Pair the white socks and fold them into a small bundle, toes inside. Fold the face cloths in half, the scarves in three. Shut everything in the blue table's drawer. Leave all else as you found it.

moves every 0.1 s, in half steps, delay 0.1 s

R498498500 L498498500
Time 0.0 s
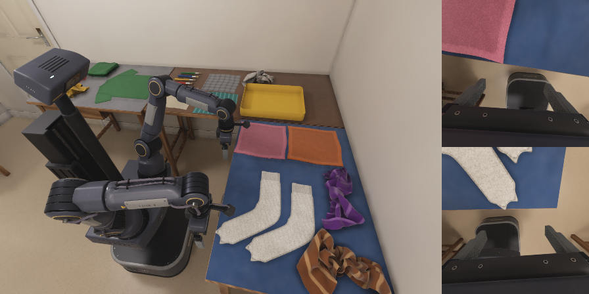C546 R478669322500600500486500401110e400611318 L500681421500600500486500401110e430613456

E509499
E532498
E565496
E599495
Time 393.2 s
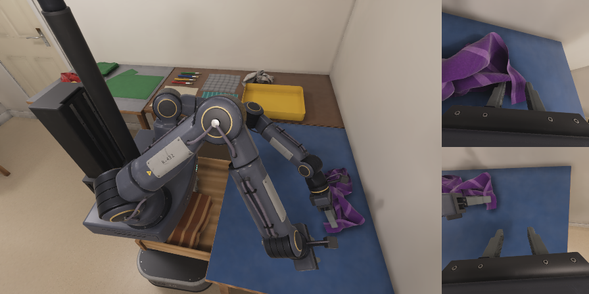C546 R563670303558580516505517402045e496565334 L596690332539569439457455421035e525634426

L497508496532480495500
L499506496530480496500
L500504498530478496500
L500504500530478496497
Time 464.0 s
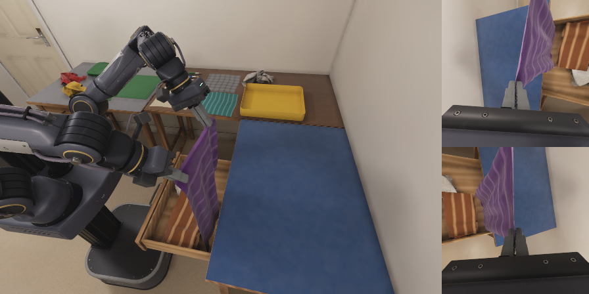C546 R472606325556581518582449474002e365533309 L486600369547586480418550526001e428567451

R463504509501498504500 L459506510503498504500
R461504508501498504500 L459504510503498504500
R463502507 L459502510501498504500
R465500509500498502500 L461500510
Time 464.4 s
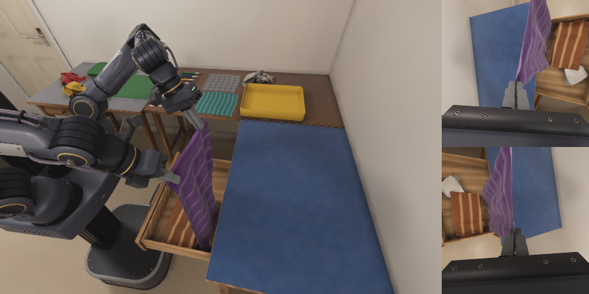C546 R465607327553583520584452475002e360532307 L478602371545588482416548525001e425564454

R463500509501498504500 L459502510501498504500
R463502507501498504500 L459500510e490496512
R465502507503498504500 L459502510501498504500
R465504509 L459504510
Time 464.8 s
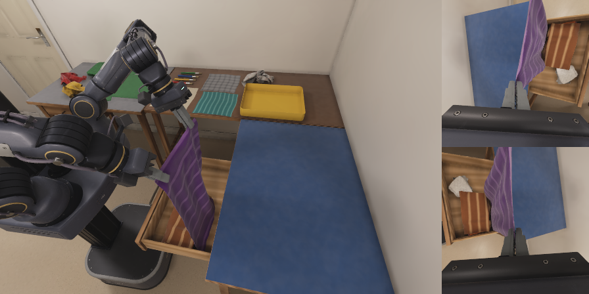C546 R458608328551583521585454476002e354533304 L470603373543589482415546524001e422563458

R463502509501498504500 L461504510503498504500
R463504509501498504500 L461504510
R463504509501498504500 L459502508501498504500
R463504509501498504500 L459504510501498504500e490496512
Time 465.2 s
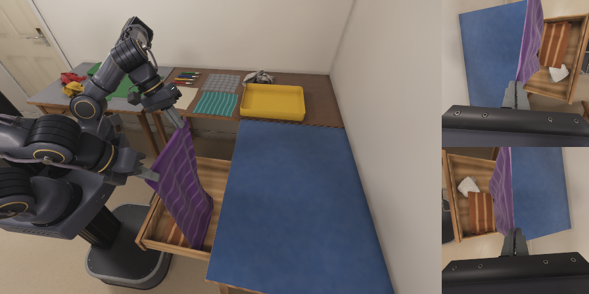C546 R451609330549584522587456476002e349533301 L462604375541590484414544524001e419560460

R461506510501498504500 L459506510501498504500
R463506509501498504500 L461508510501498504500
R463508509501498504500 L461508510501498504500
R463510507503498504500 L461510510503498504500
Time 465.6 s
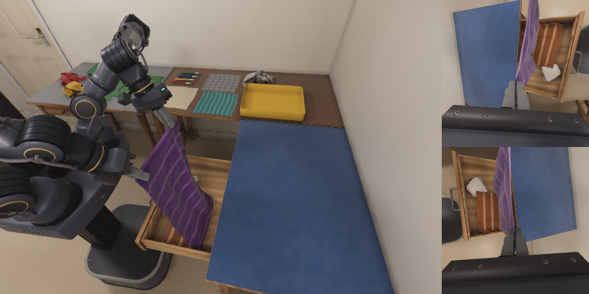C546 R443610332546586523588459477002e345534297 L454605377539591485412542522001e416559462

R465514507 L461512510503500504500
R465516509500498502500 L463516507501500504500
R467518509501498504500 L467518509e495502511
R469520509 L467522509501500504500e497504510
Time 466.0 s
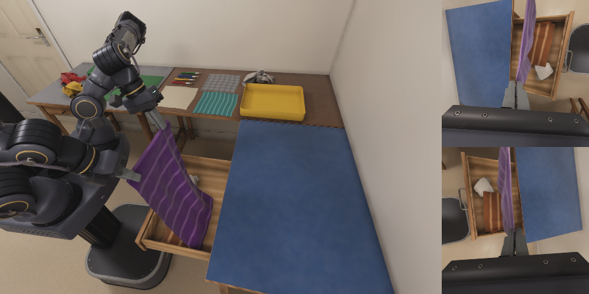C546 R436614334544586524589460478002e341536294 L447608378537592486411540522001e413558464

R469524507 L467524509e495502509
R469524507500500502500 L467524507e495500507
R469524507501500504500 L469524507500498502500e495500507
R471526508 L469526507501498504500e497502505
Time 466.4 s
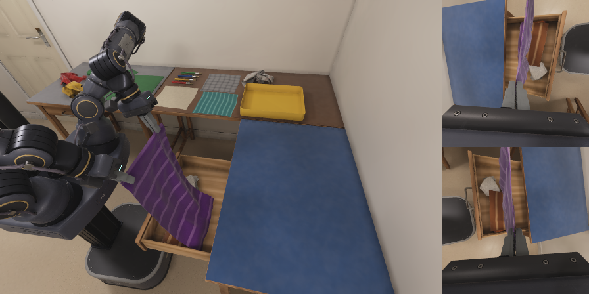C546 R430619335543587525590462478002e339536293 L440613380536592486410538522001e412558466

R473526508501500504500 L471526508501500504500
R471528506 L471526508501500504500
R471528506501500504500 L473528506501500504500
R475528506 L473528506503500504500
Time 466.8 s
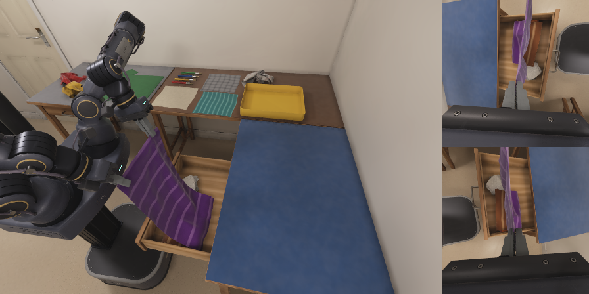C546 R425625336541588525591464478002e338537292 L435619381533593486409535522001e412559467

R479526505501500504500 L477526505
R480524505 L480524505500500502500
R482520505500500502500 L482520505
R486516504500500502500 L486516504500500502500
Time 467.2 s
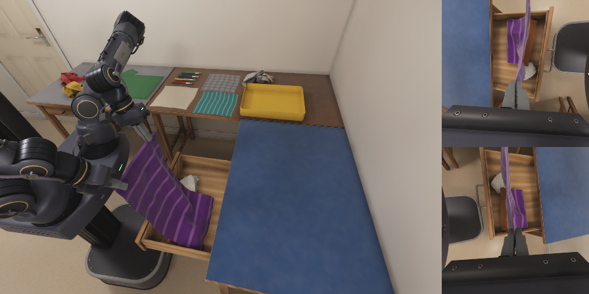C546 R421630337539589526592467478002e339537293 L430625382531594487408534522001e412559467

R488512502 L490512501500500502500
R492508501 L492508501
R494504501 L494504501
hold
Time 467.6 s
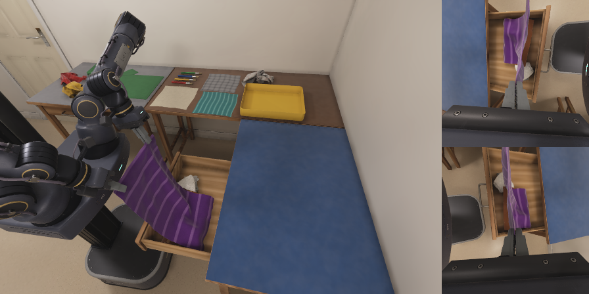C546 R419633338538589526592467478002e339536293 L429627383531594487408533522001e412559467

hold
hold
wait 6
R494498501 L494498501e506506501
R490500501500500502500 L490500503500500502500e504504501
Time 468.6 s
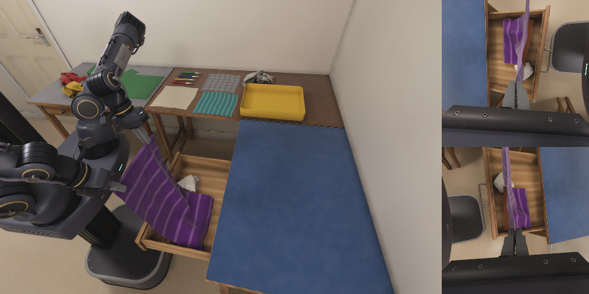C546 R419633338538589526592467478002e339536293 L428627383531594487408533522001e412559467

R486500504 L486500504e500502502
R482500505503500504500 L482500505500502502500e496500503
R477498505503500504500 L477500505501502504500
R473498506503500504500 L475500506503502504500
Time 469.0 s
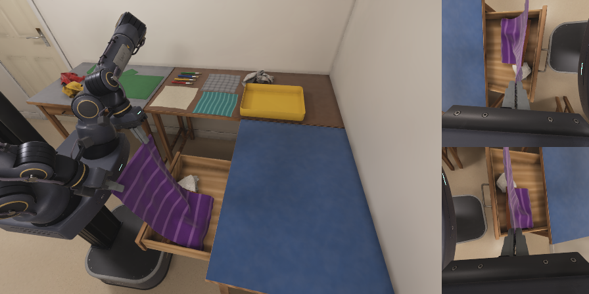C546 R416633339536589527593470477002e337537292 L425628384528595487408531523001e412559468

R471500506501502504500 L473500506503500504500
R473500506501502504500 L473498506501500504500
R473500506501500506500e487512482 L473500506501502506500
R473500506501500506500e487512482 L475500508501502506500
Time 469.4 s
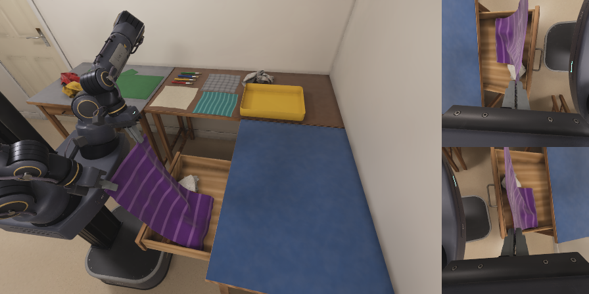C546 R410633340533590527593473476002e334539289 L420628385525596488407528524001e411559469

R475500506e488510486 L477500505
R479500505501500504500 L480500505503500504500
R484500504 L484500502
R488500504502500502500 L488500502
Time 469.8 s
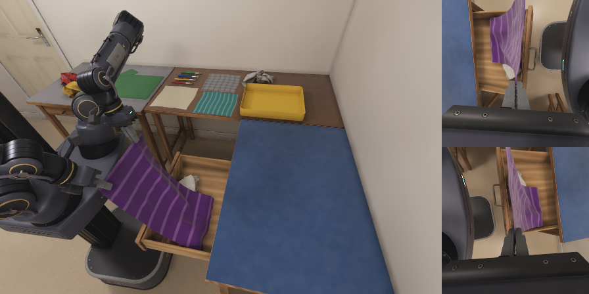C546 R406633341531591527594475476002e332541287 L416628386523597489406525525001e410558469

hold
hold
R498498500
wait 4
R498496500 L498496500
R500494500
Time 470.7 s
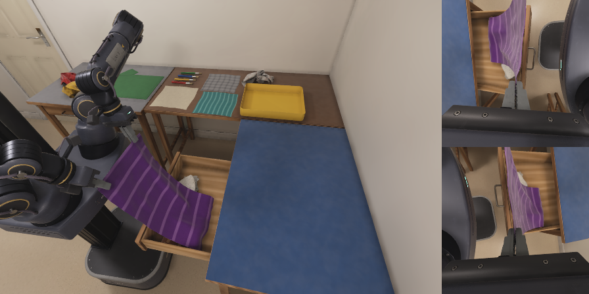C546 R405633341531591528594476476002e331541286 L416628386523597489406524525001e410558469

R500490500 L500494500
R500488500 L500492502
R500484500498502500500 L500488500
R500482500 L500486500498500500500
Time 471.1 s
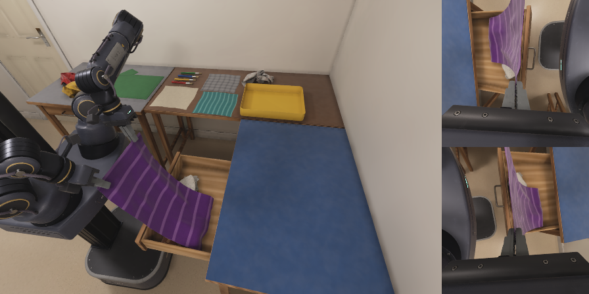C546 R406631341531591528594476476002e330542285 L416627386523597489406524525001e409558469

R500482502 L502486500
R500482502 L502488502
R502484500 L500490500
R502486500 L500490500
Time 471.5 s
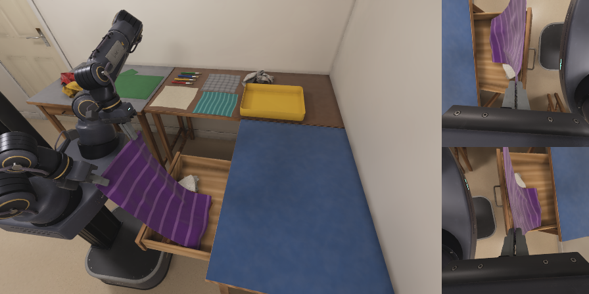C546 R406628341531591527594476475002e329543284 L417624386522597489406524524001e409558470

R500488500 L500492500
R498492500 L500494500
R498496500
hold
